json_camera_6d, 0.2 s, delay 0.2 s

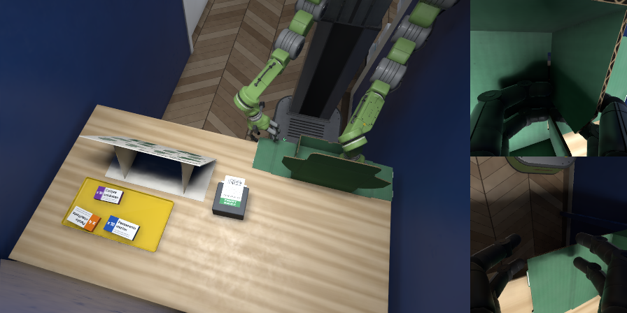R 137 -88 1254, 38 49 78, 89 4 -45, 70, tips 19 -43 145, 18 43 145, -18 42 145, -18 -42 145. L 482 70 1190, 31 50 81, 91 9 -41, 0, tips 20 11 131, 18 -4 128, -18 -6 129, -18 7 130. Base. Camera 1101, 2 -43 -90
{"right": {"position": [0.137, -0.088, 1.254], "rotation": [0.254, -0.870, 0.423, 0.890, 0.039, -0.455], "gripper": 0.070, "thumb": [0.019, -0.043, 0.145], "index": [0.018, 0.043, 0.145], "middle": [-0.018, 0.042, 0.145], "ring": [-0.018, -0.042, 0.145]}, "left": {"position": [0.482, 0.070, 1.190], "rotation": [0.277, -0.859, 0.430, 0.909, 0.090, -0.406], "gripper": 0.000, "thumb": [0.020, 0.011, 0.131], "index": [0.018, -0.004, 0.128], "middle": [-0.018, -0.006, 0.129], "ring": [-0.018, 0.007, 0.130]}, "base": [0.000, 0.000, 0.000]}

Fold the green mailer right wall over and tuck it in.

{"right": {"position": [0.155, -0.100, 1.214], "rotation": [0.255, -0.869, 0.424, 0.894, 0.045, -0.445], "gripper": 0.070, "thumb": [0.019, -0.043, 0.145], "index": [0.018, 0.043, 0.145], "middle": [-0.018, 0.043, 0.145], "ring": [-0.018, -0.043, 0.145]}, "left": {"position": [0.487, 0.072, 1.203], "rotation": [0.266, -0.867, 0.421, 0.899, 0.066, -0.432], "gripper": 0.000, "thumb": [0.019, -0.010, 0.115], "index": [0.018, 0.020, 0.108], "middle": [-0.018, 0.021, 0.108], "ring": [-0.018, -0.020, 0.107]}, "base": [0.000, 0.000, 0.000]}
